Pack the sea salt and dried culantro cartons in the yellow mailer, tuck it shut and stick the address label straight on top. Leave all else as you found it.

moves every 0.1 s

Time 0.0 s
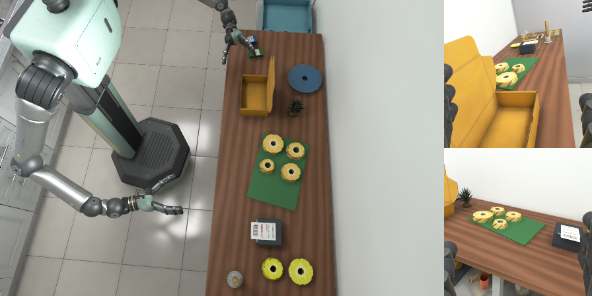C569 R448778309597507525526483405126t500425645i523574647m500574647r477574647e317746330 L515782478522507403406528481126t500576645i523426647m500426647r477426647e431728546

R499499500 L499499500
B500505506
B499517520
B497532538
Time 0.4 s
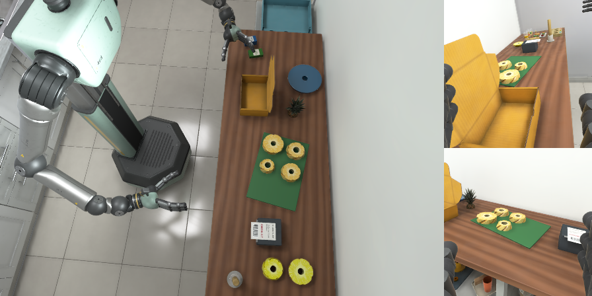C569 R453778315595506529530483406126t500425645i523574647m500574647r477574647e320746332 L514782486525508404407528478126t500576645i523426647m500426647r477426647e429728551

B496544552
B496550559
B496548556
B496538546
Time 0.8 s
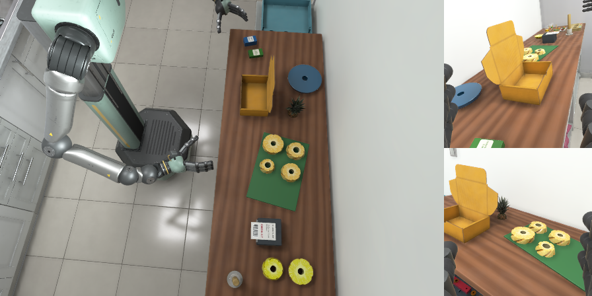C569 R476777356589507545545482413126t500425645i523574647m500574647r477574647e340746347 L507783535541507409412527462126t500576645i523426647m500426647r477426647e412727580

B497525531
B499509513
hold
hold
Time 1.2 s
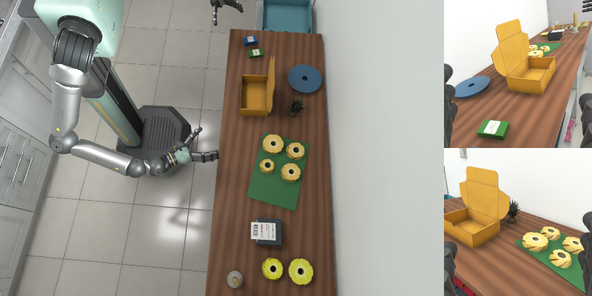C569 R479778362588507548548483414126t500425645i523574647m500574647r477574647e346746352 L503782542545507411413528459126t500576645i523426647m500426647r477426647e405728589

hold
hold
hold
hold
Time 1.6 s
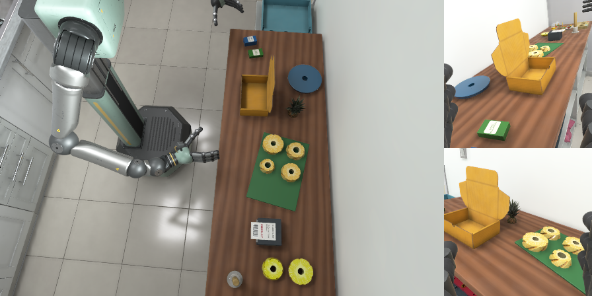C569 R479777362587507548548483414126t500425645i523574647m500574647r477574647e346746351 L503782543545507411413528459126t500576645i523426647m500426647r477426647e405728589

hold
hold
hold
R502497501496498496500t500502500i500498500m500498500r500498500 L501498499503501496500t500498500i500502500m500502500r500502500
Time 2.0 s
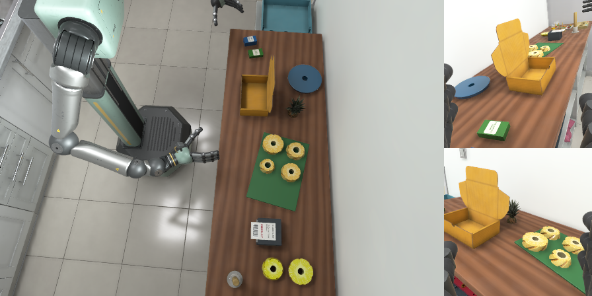C569 R479778362587506548548482414126t500425645i523574647m500574647r477574647e346746352 L503782543544507411413528459126t500576645i523426647m500426647r477426647e405728589

R505494503491495492500t500505500i500495500m500495500r500495500 L502496499506503491500t500494500i500506500m500506500r500506500
R508491503487493489500t500508500i500492500m500492500r500492500 L504495497509505487500t500491500i500509500m500509500r500509500
R511491503484491486500t500510500i500490500m500490500r500490500 L507494496511507484500t500490500i500510500m500510500r500510500
R514488504481489481500t500510500i500489500m500489500r500489500 L508492495513509480500t500490500i500510500m500510500r500510500
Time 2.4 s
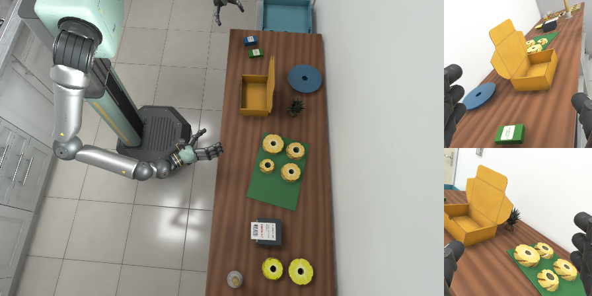C569 R483774364582502557552455427112t500434646i523563647m500563647r477563647e352744345 L506780541539511408419551472111t500566645i523437647m500437647r477437647e410724590

R516486505477487477500t500508500i500489500m500489500r500489500 L509491494516510476500t500492500i500510500m500510500r500510500
R517484506474487474500t500507499i500489499m500489499r500489499 L510491494518512474500t500493500i500511500m500511500r500511500
R518483506473487471500t500506499i500489499m500489499r500489499 L510490494518514472500t500494500i500511500m500511500r500511500
R518482507472486469500t500506500i500489500m500489500r500489500 L511489494518516470500t500494500i500511500m500511500r500511500
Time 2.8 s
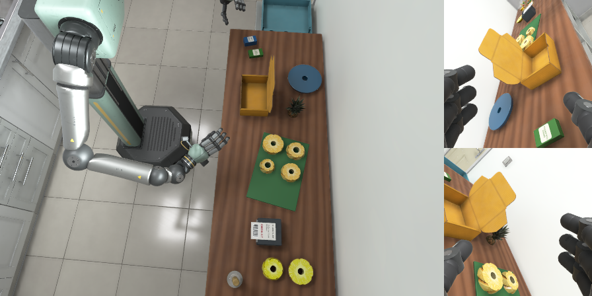C569 R491767367568497573535414463090t500442645i523550646m500550646r477550646e367738334 L510777538527522406445584503091t500558646i523450647m500450647r477450647e420715590

R519482507471486467500t500507499i500489500m500489500r500489500 L511490494518517470500t500493500i500511500m500511500r500511500
R519482507472486466500t500509499i500494500m500494500r500494500 L511490494517518470500t500492499i500504500m500504500r500504500
R519482507473486465500t500510500i500495500m500495500r500495500 L510489493517520469500t500491499i500505500m500505500r500505500
R518481506473487464500t500510500i500496500m500496500r500496500 L510489493518521468500t500490500
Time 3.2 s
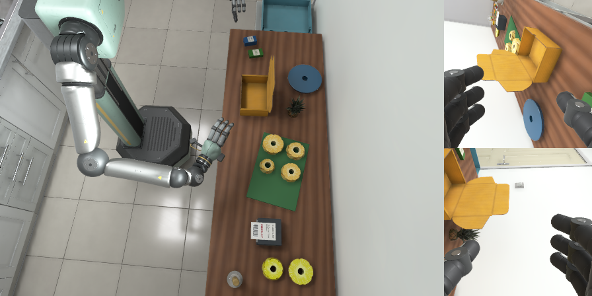C569 R500759371551500586489401506073t500451645i523542646m500542646r477542646e387726325 L515773536514536408494593535075t500550645i523457647m500457647r477457647e432704588

R517482506473487464500t500506500i500499500m500499500r500499500e543475494 L510490494517522469500t500498500i500502500m500502500r500502500
R517482507473486463500t500506500i500495500m500495500r500495500e544480501 L509490493516523469500t500501500
R518481509475486463500t500499500i500499500m500499500r500499500e544479503 L510490494516523469500t500499500i500501500m500501500r500501500
R518481509475486463500t500501500i500499500m500499500r500499500e541472502 L510490494516525470500t500496500
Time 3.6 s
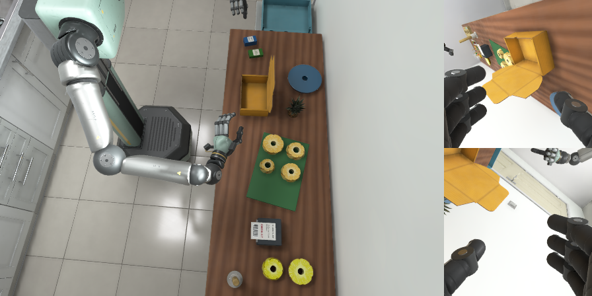C569 R508752374536511593436430533066t500455645i523539646m500539646r477539646e404716324 L520769533505553415549572548072t500548645i523459647m500459647r477459647e441692584

R517481508475486463500t500501500 L509490493516526471500t500495500
R518480508475485461500t500513499i500494500m500494500r500494500 L509489493517527470500
R518480509474483460500t500502500i500501500m500501500r500501500 L509489493518529470500t500492499i500505499m500505499r500505499e517472483
R518479509474482460500t500503500i500499500m500499500r500499500 L510489492518531470500t500482498i500511499m500511499r500511499e516479482
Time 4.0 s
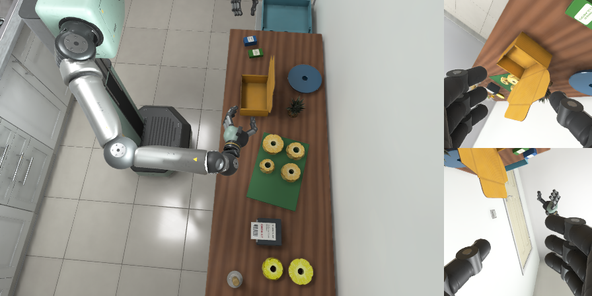C569 R516744377526529592405491530058t500461645i523537647m500537647r477537647e418702324 L525765530500572431590529531062t500541645i523461646m500461646r477461646e448679578

R519479509474482461500t500498500i500503500m500503500r500503500 L509490492518532472500t500498500i500501500m500501500r500501500e515483484
R519479510473481461500 L509490492519534473500t500504500i500496500m500496500r500496500e514484484
R518479510473480461500 L509489492520535474500e512483484
R517479509473479463500 L508490492521535476500t500505500e511483483
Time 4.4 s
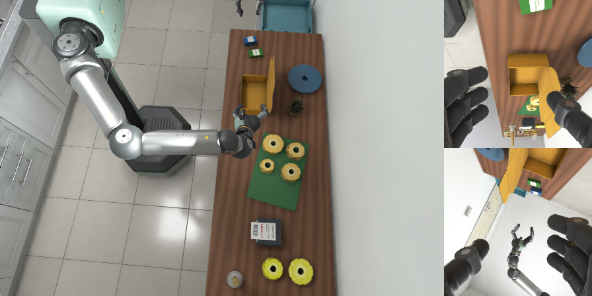C569 R524738381524548584411545499061t500460645i523539646m500539646r477539646e427687327 L529763527503587450599491490062t500540645i523461646m500461646r477461646e453671572

R517478510473479464500 L509489491522536477500e511483482
R517479510472479465500 L509490492523537479500e511487482
R517480510472478467500 L509490492524536481500e510485481
R517480511471478469500 L508491492525534483500e511488480
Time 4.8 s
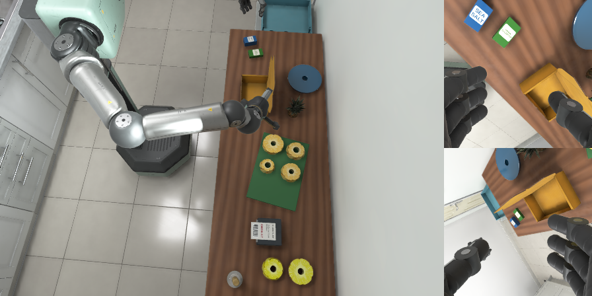C569 R533729385531569565459572444062t500460645i523539646m500539646r477539646e432674331 L534758524515597482566476429065t500542645i523460646m500460646r477460646e456664566

R517480511470478470500 L507492492524532486500e511489479
R516481510471479474500 L506493494522528490500e511488477
R514483509472481478500 L506493495520524492500e510493479
R512486507476484482500 L504495496517518494500e509499483
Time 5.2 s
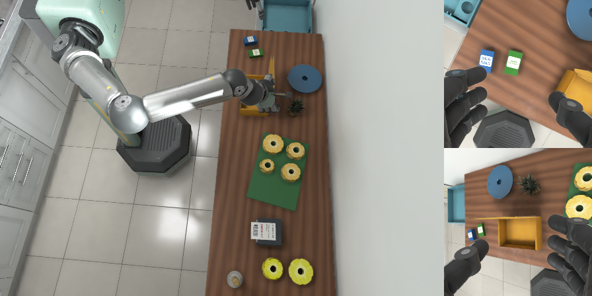C569 R541722388542580544504546412062t500460645i523539646m500539646r477539646e435662336 L538755521528596505530496405065t500542645i523460646m500460646r477460646e459659558

R510487508479486485500 L503496496514515495500
R508489507482489489500 L502496497511511497500
R506491505485491491500 L501497499507507498500e505500490
R504493503490494494500 L500499500504504499500
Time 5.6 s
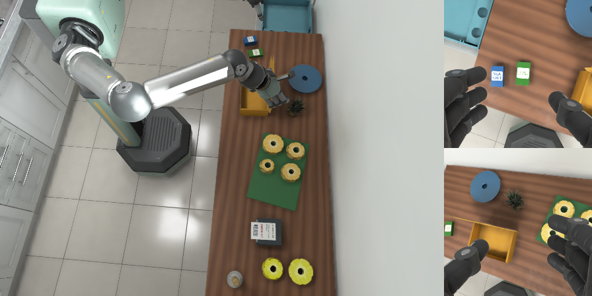C569 R545718390549582530525521405062t500460645i523539646m500539646r477539646e438655341 L539754520533593514516509402065t500542645i523460646m500460646r477460646e461657553

R503495503493496496500
R501497502496498498500 L499499500
R499499501498499499500
hold
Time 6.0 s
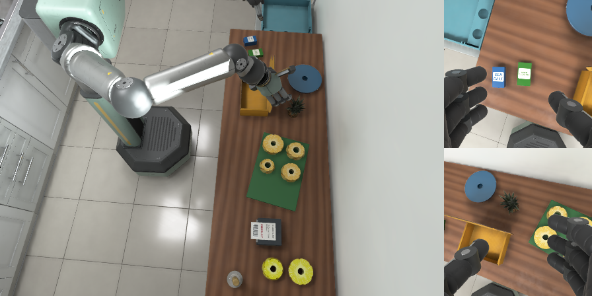C569 R546717391550582527528515405062t500460645i523539646m500539646r477539646e439653343 L539754520533593514515510402065t500542645i523460646m500460646r477460646e462658553

L498499500
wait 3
R498498502 L498498501
R497498502 L497498501
hold
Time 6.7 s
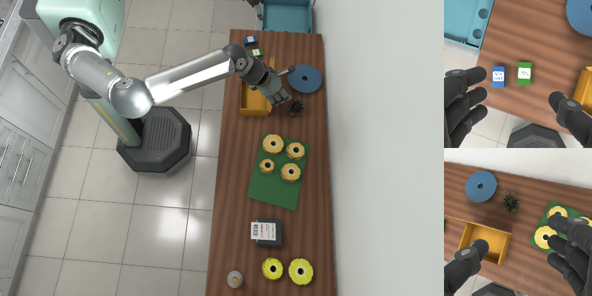C569 R545717391550582528528515405062t500460645i523539646m500539646r477539646e438653343 L539754520533593514515510402065t500542645i523460646m500460646r477460646e461657553

hold
hold
L499500501
R499502500 L499502501e502507499
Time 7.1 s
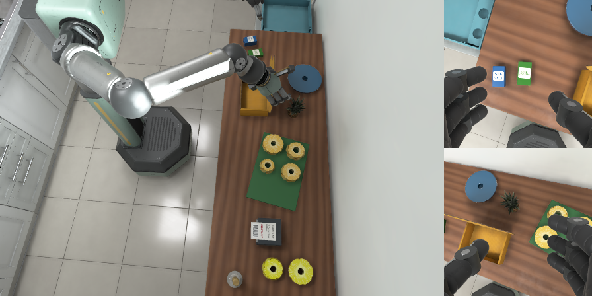C569 R545717391550582528528515405062t500460645i523539646m500539646r477539646e438653342 L539754520533593514515510402065t500542645i523460646m500460646r477460646e461657553

R499507501e503508503 L499507501e502512499
R498512501e503513503 L498512501e502516497
R498516501e502518503 L499516500e502519497
R499520500e503522502 L499521500e502523497
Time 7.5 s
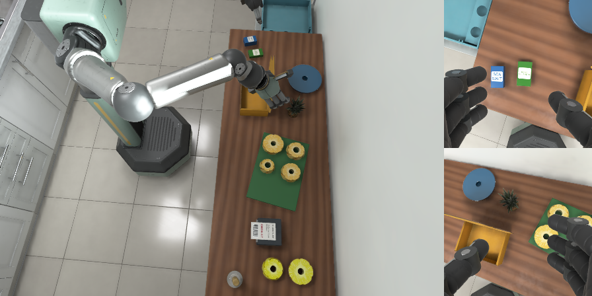C569 R545724391550582528528515405062t500460645i523539646m500539646r477539646e438658343 L539761521533593514515510402065t500542645i523460646m500460646r477460646e461663554

R499525500e503524502 L499525500e503525497
R499525500e503524502 L499524500e503525497
R498521500e503522502 L498521500e502523497
R498518500e503521502 L498519500e502522498
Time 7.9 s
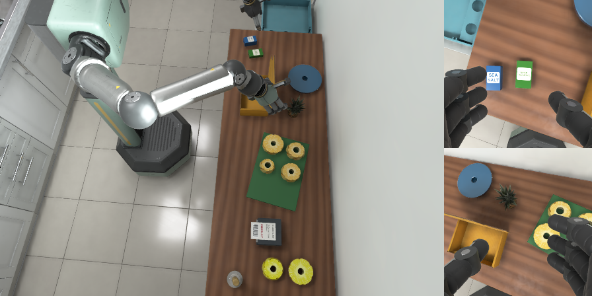C569 R545734391550582528528515405062t500460645i523539646m500539646r477539646e439668342 L539771520533593514515510402065t500542645i523460646m500460646r477460646e462673554

R498515501e503519503 L498516501e501519497
R498517501e503520503 L498517501e501520497
R499520500e503521503 L499520500e502523497
R499520500e503521503 L499520500e502523497
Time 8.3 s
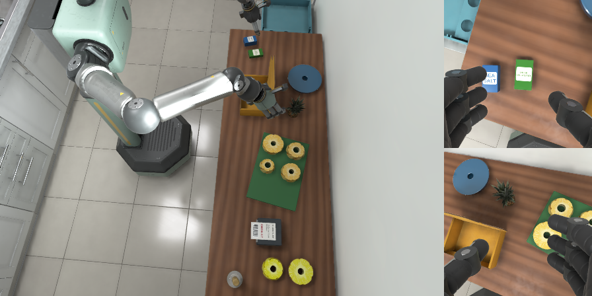C569 R545742391550582528528515405062t500460645i523539646m500539646r477539646e439677342 L538779521533593514515510402065t500542645i523460646m500460646r477460646e462682554

R499519500e503521503 L499519500e502522497
R498520501e503522502 L498520500e502523497
R498518501e503521502 L499518500e502521497
R499518500e503520503 L499518501e502521497
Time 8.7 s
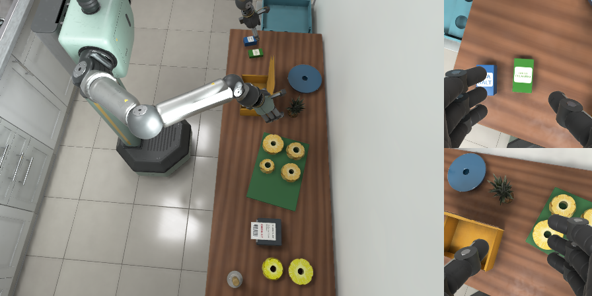C569 R545750391550582528528515405062t500460645i523539646m500539646r477539646e439685342 L539787520533593514515510402065t500542645i523460646m500460646r477460646e462691554

R499519500e503521503 L499519501e502522497
R499520501e503522503 L498520500e502522497
R499519501e503521502 L499520500e502522497
R498518500e502519502 L499518500e502521498
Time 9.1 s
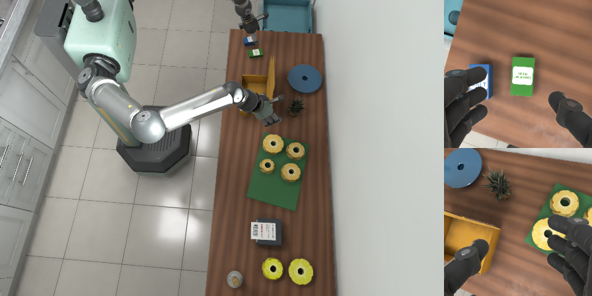C569 R545760391550582528528515405062t500460645i523539646m500539646r477539646e439694342 L539798520533593514515510402065t500542645i523460646m500460646r477460646e462700553

R498516500e502519502 L499516500e501520498
R499517500e502520503 L498517500e501520498
R499516500e502520503 L498517501e501520498
R499513500e502518503 L499513501e501518498
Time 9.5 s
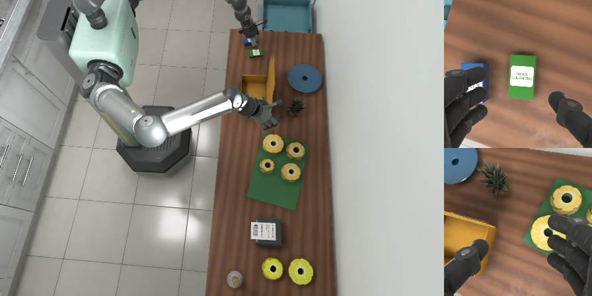C569 R545768391550582528528515405062t500460645i523539646m500539646r477539646e439703343 L538805521533593514515510402065t500542645i523460646m500460646r477460646e461708554

R499507501e502512503 L499507500e501512497
L499502500
hold
hold
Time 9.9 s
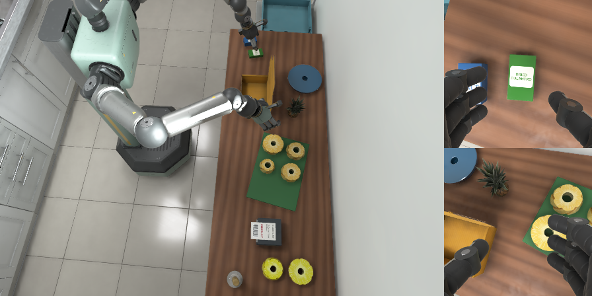C569 R545769391550582528528515405062t500460645i523539646m500539646r477539646e439705343 L539806520533593514515510402065t500542645i523460646m500460646r477460646e461710554

hold
hold
L501505501
L502512501500500501500e506515497
L505522501499499502500e509523494
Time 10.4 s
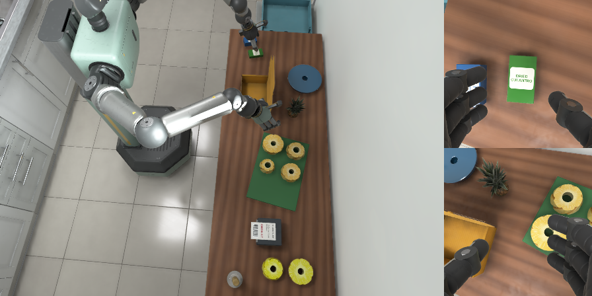C569 R545769391550582528528515405062t500460645i523539646m500539646r477539646e439705343 L539809521533593514515510402065t500542645i523460646m500460646r477460646e462713553

L507530502499499503500e510525490
R499500500 L507531501
L505527501500500501500
L503523501
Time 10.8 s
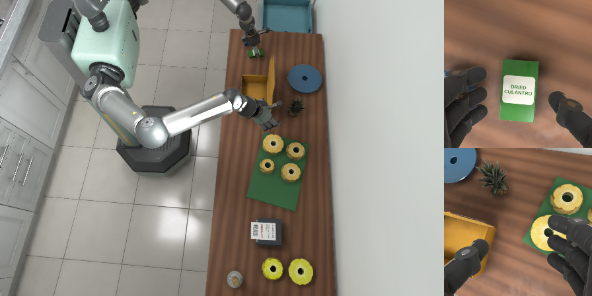C569 R545769391550582528528515405062t500460645i523539646m500539646r477539646e439706343 L543822521529595514516510402065t500542645i523460646m500460646r477460646e466722550

L501518500
L500512500
L500508501
L500504501
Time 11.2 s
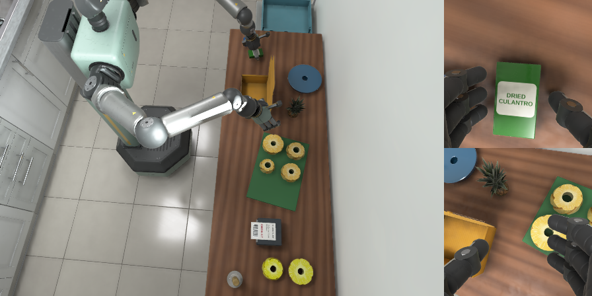C569 R545769391550582528528515405062t500460645i523539646m500539646r477539646e438706343 L543828521529595514516510402065t500542645i523460646m500460646r477460646e467726548

hold
hold
Lt500498500i500502500m500502500r500502500
L499498500t500495500i500505500m500505500r500505500
Lt500491500i500509500m500509500r500509500
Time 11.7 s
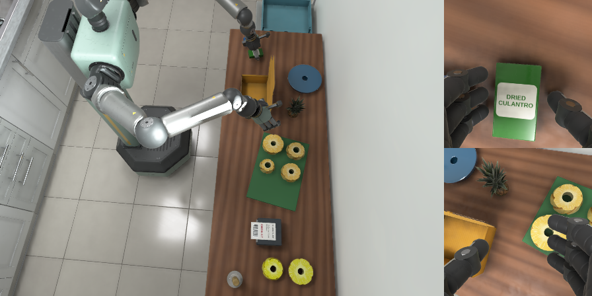C569 R545769391550582528528515405062t500460645i523539646m500539646r477539646e438706343 L544828521529595514516510402060t500540645i523462646m500462646r477462646e467726548

Lt500489500i500511500m500511500r500511500
Lt500498500i500501500m500501500r500501500
Lt500495499i500502500m500502500r500502500
Lt500491498i500504499m500504499r500504499
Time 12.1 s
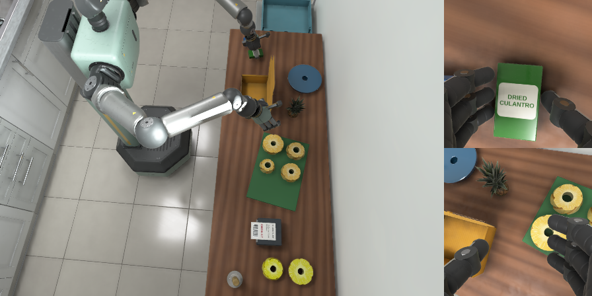C569 R545769391550582528528515405062t500460645i523539646m500539646r477539646e438706343 L543828521529595514516510402048t500533645i523468646m500468646r477468646e467726548

Lt500490498i500506499m500506499r500506499
Lt500501501i500502501m500500501r500502501
Lt500502501i500498501r500499501
Lt500498500i500500501m500502500r500501500
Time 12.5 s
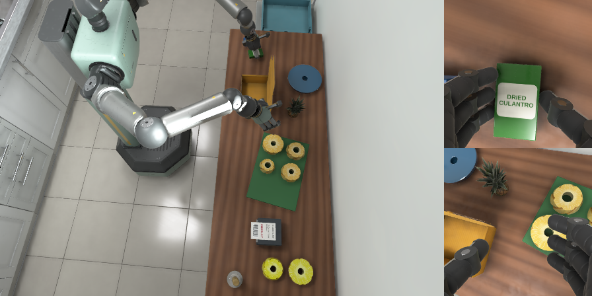C569 R545769391550582528528515405062t500460645i523539646m500539646r477539646e438706343 L543828521529595514516510402046t500531645i523470647m500468647r477469647e467726548

Lt500493498i500502499m500504499r500503499
Lt500490498i500504499m500505499r500505499
hold
Li500503499m500506499r500505499
L498499501i500503500r500506499
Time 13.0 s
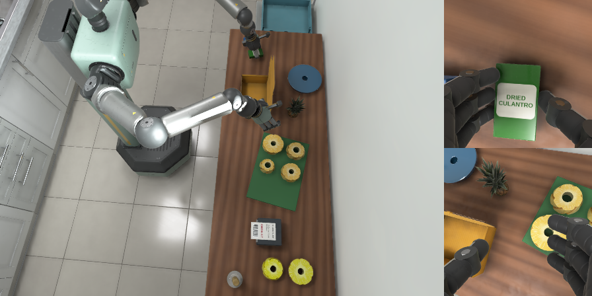C569 R545769391550582528528515405062t500460645i523539646m500539646r477539646e438706343 L544828521529595514516510402042t500529644i523473646m500469647r477470646e467726548

Lt500492498
hold
hold
L499495500
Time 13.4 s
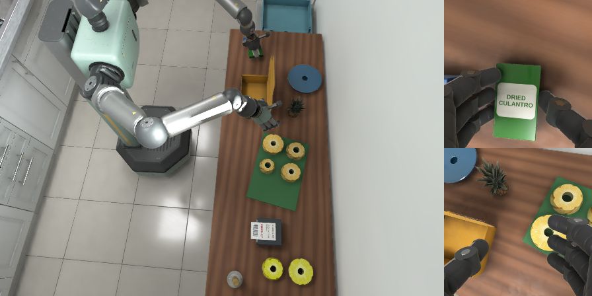C569 R545769391550582528528515405062t500460645i523539646m500539646r477539646e438706343 L543828521529595514515510402042t500529644i523474646m500469647r477470646e467726548

L499489500
L498479499
L497472496
L493469486500502500500
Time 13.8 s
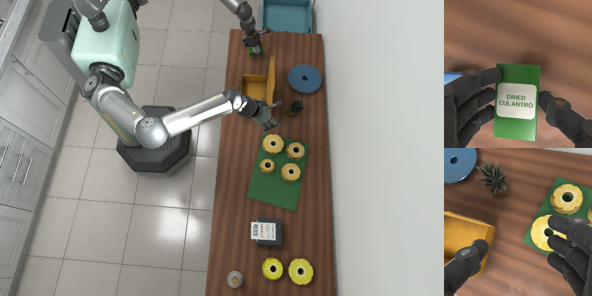C569 R545769391550582528528515405062t500460645i523539646m500539646r477539646e438706343 L543819520529595514515510402042t500529644i523474646m500469647r477470646e466721549

L489470477500503500500
L485473466500503500500
L483476459500504500500
L481478456500504500500
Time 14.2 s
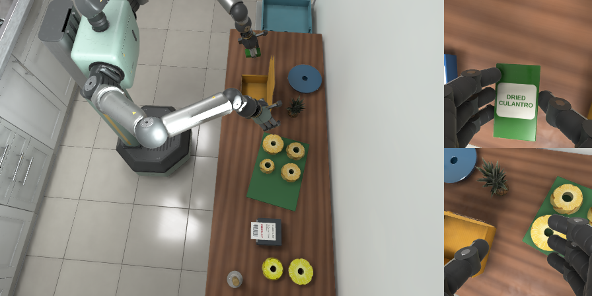C569 R545769391550582528528515405062t500460645i523539646m500539646r477539646e438706343 L536808504531594512510510401042t500529644i523474646m500469647r477470646e465715546

L482480455500504501500
L486484453500504501500
L491490453500504500500
L498496451500505500500
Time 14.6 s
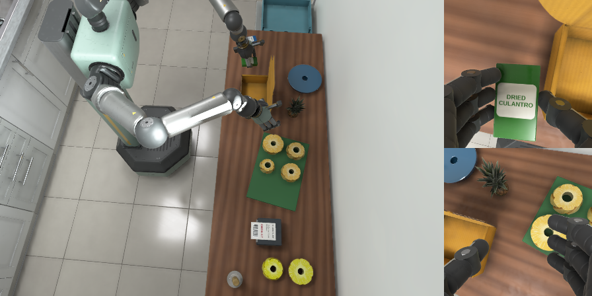C569 R545769391550582528528515405062t500460645i523539646m500539646r477539646e439706343 L531802486531595511504510401042t500529644i523474646m500469647r477470646e468711535

L504502449500505500500
L507506449500504500500
L508508450500504500500
L508512451499504500500
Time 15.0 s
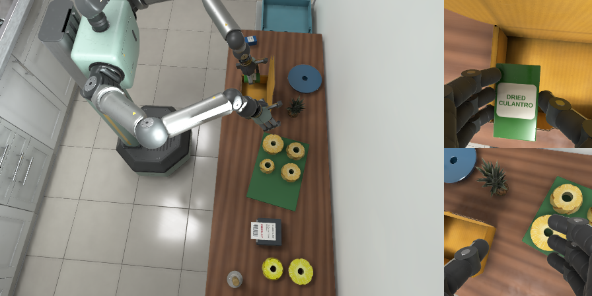C569 R545769391550582528528515405062t500460645i523539646m500539646r477539646e439706343 L534805464530595509498510401042t500529644i523474646m500469647r477470646e470714514

L508516455499503499500
L506524462
L505529471500501499500
L503531482
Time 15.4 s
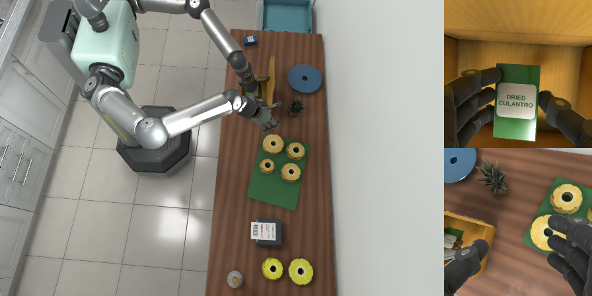C569 R545769391550582528528515405062t500460645i523539646m500539646r477539646e439705343 L537815446531595508495510401042t500529644i523474646m500469647r477470646e469724495

L501529492
L499522498
L499515501
L499509502
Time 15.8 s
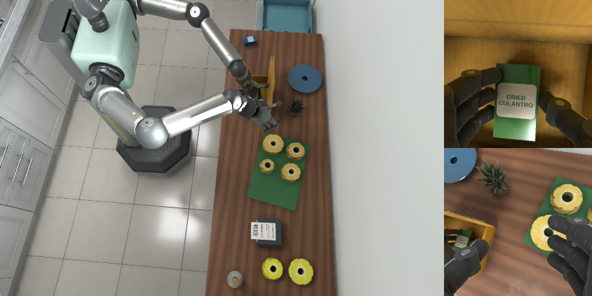C569 R545769391550582528528515405062t500460645i523539646m500539646r477539646e439705343 L537826444531595508494510401042t500529644i523474646m500469647r477470646e469731491

L498505501
hold
hold
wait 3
L499498502
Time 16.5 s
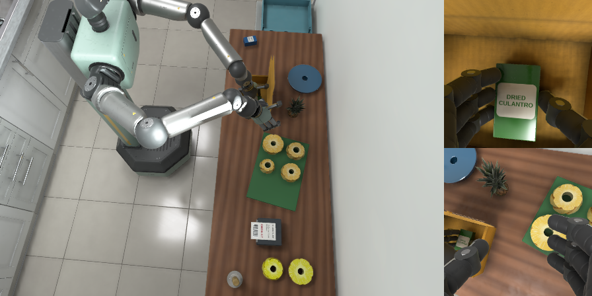C569 R545769391550582528528515405062t500460645i523539646m500539646r477539646e439705343 L537827444531595508494510401042t500529644i523474646m500469647r477470646e469732491

hold
hold
hold
L498500502t500496500i500501500m500503500r500503500
L498501502t500501500i500501500m500501500r500501500
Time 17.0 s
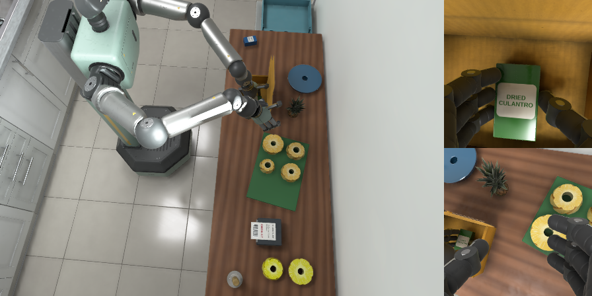C569 R545769391550582528528515405062t500460645i523539646m500539646r477539646e439705343 L537827444531595508494510401043t500529644i523474646m500469647r477470646e469732491

L499501501i500499500m500499500r500499500
L499500501
L498500501497501500500t500501500i500498500m500498500r500499500
L498499500494502501500i500497500r500498500
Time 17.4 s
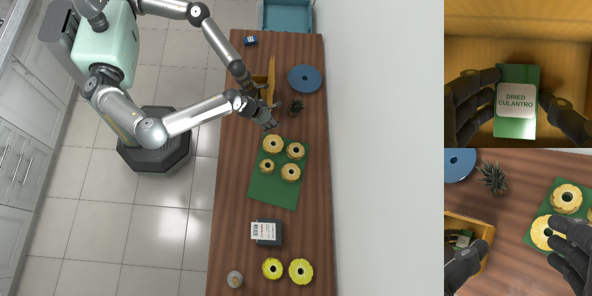C569 R545769390550582528528515405062t500460645i523539646m500539646r477539646e439705343 L537827444532595505494507400046t500531645i523473646m500467647r477468647e469732492

L498497499490503501500t500505500i500493501m500495500r500495500
L497496497487504501500t500508500i500488501m500493500r500491500
L496495496484505502500i500488500m500493499r500491499
L496495495483506502500i500489500m500495499r500495500
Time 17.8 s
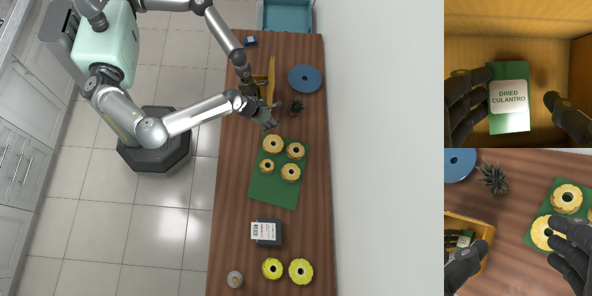C569 R545769391550582528528515405062t500460645i523539646m500539646r477539646e439706343 L537826442529594484488488402061t500537645i523462646m500459647r477460646e472731506

L497495494483506501500t500503500i500492500r500499500
L497494493483505501500r500502500
L496492495485504502500m500502500r500503500
L496489498489504501500i500500501
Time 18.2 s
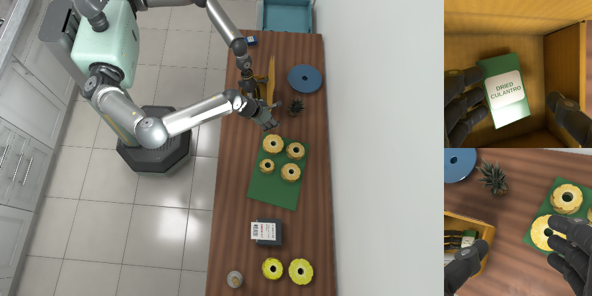C569 R545769391550582528528515405062t500460645i523539646m500539646r477539646e438706343 L535822439526589462481466408064t500539645i523456646m500457646r477461646e473733521

L495481503495502500500i500503500m500503500e499489514
L493473509502499500500i500505500e498479508
L492466517507498500500i500505500m500503500r500501500
L490467526510497500500m500503500
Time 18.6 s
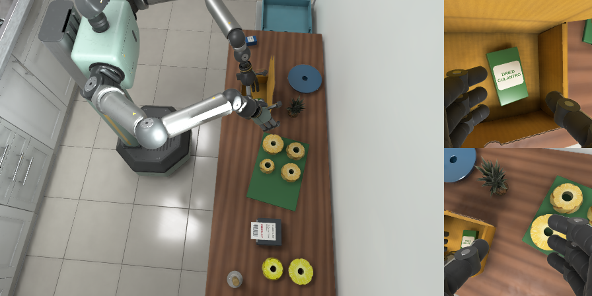C569 R545770391550582528528515405062t500460645i523539646m500539646r477539646e438706343 L533811444526590466482470406061t500539645i523461647m500460646r477462646e472725526

L493470535511495498500
L493478544510495498500
L495488549508494497500
L496496553507494496500
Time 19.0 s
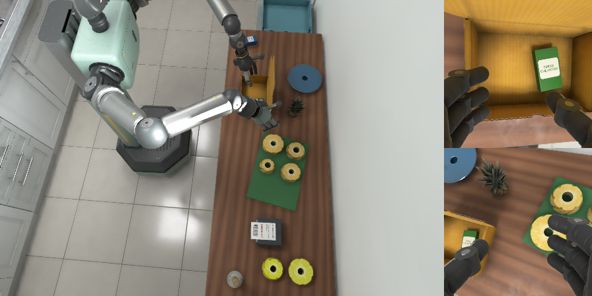C569 R545769391550582528528515405062t500460645i523539646m500539646r477539646e439706343 L531803460532593480488483402060t500539645i523462647m500462646r477462646e469715535

L497501553506494496500
L497501554506494496500
L496502552505494496500
L497502552505494495500
